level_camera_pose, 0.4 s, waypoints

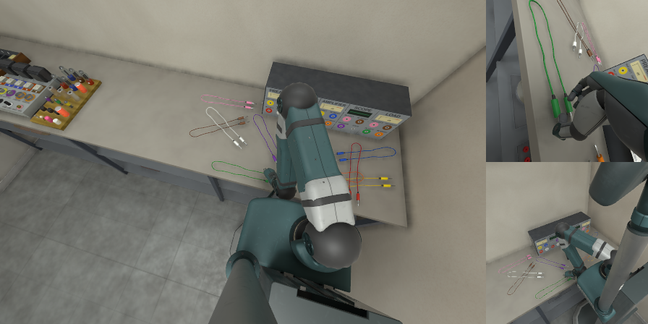R 142 902 304, 17 98 7, -41 0 91, 17, tips 17 24 107, 17 70 108, 6 43 74. Base. Camera 1778, 0 91 41, 100 0 0
R536726326517598507459500591017t500500500i500500500m500500500 B500500500

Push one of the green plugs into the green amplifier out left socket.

R534730327517598508459500591017t500499500
